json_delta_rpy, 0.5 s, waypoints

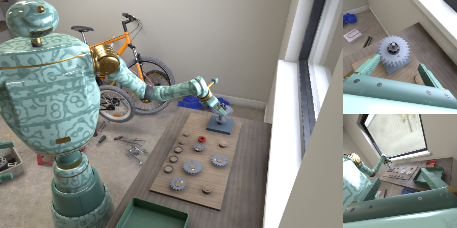R 402 -153 351, 7 99 -7, 98 -9 -19, 110. L 186 740 169, -7 65 -76, 100 4 -6, 104. Base. Camera 1153 25 919, -75 35 -56, 43 90 0

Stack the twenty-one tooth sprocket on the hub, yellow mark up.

{"right": {"position": {"x": -0.4, "y": 0.1, "z": 0.2}}, "left": {"position": {"x": 89.7, "y": -110.9, "z": -31.8}, "rotation": {"roll": -2.7, "pitch": -1.1, "yaw": -39.6}}, "base": {"forward": 0.0, "left": -0.1, "turn_left": 0.0}}
